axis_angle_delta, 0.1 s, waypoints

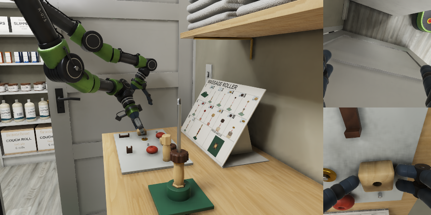R 546 -12 20, 36 -8 -93, 21 98 0, 48, tips 0 -33 130, 12 32 132, -12 32 132. L 636 242 107, 0 0 -100, -100 0 0, 126, tips 0 75 145, 12 -74 147, -12 -74 147. Base. Camera 141 -995 378, 45 87 -22, 89 -46 -1

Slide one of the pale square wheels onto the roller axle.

right position: 0.1 0.0 -0.2; gripper: 3.5; thumb: 0.0 0.8 -0.1; index: 0.0 -0.7 -0.1; middle: 0.0 -0.7 -0.1
left position: 0.0 -0.1 0.1; rotation: 0.47 -0.88 0.03 0.1
base: 0.0 0.0 0.0
